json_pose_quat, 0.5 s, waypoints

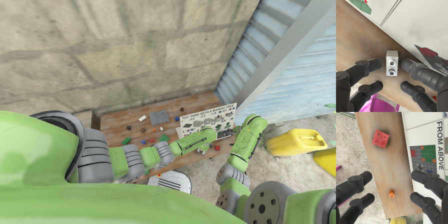R 460 -351 125, 0 0 -100, 94 34 0, 54, tips 18 -35 146, 18 35 147, -18 35 147, -18 -35 147. L 372 -187 24, -7 -16 -99, 93 -37 -1, 25, tips 18 21 147, 18 -21 146, -18 -21 146, -18 21 147. Base. Camera 100 15 892, 51 14 -85, 25 -97 0
{"right": {"position": [0.460, -0.351, 0.125], "rotation": [0.001, -0.574, -0.819, 0.000], "gripper": 0.054, "thumb": [0.018, -0.035, 0.146], "index": [0.018, 0.035, 0.147], "middle": [-0.018, 0.035, 0.147], "ring": [-0.018, -0.035, 0.147]}, "left": {"position": [0.372, -0.187, 0.024], "rotation": [0.046, 0.824, 0.560, -0.073], "gripper": 0.025, "thumb": [0.018, 0.021, 0.147], "index": [0.018, -0.021, 0.146], "middle": [-0.018, -0.021, 0.146], "ring": [-0.018, 0.021, 0.147]}, "base": [0.000, 0.000, 0.000]}

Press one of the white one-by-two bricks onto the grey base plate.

{"right": {"position": [0.460, -0.350, 0.125], "thumb": [0.018, -0.036, 0.147]}, "left": {"position": [0.372, -0.188, 0.023], "rotation": [0.048, 0.824, 0.560, -0.073], "gripper": 0.015, "thumb": [0.018, 0.015, 0.147], "index": [0.018, -0.016, 0.146], "middle": [-0.018, -0.016, 0.146], "ring": [-0.018, 0.016, 0.147]}}
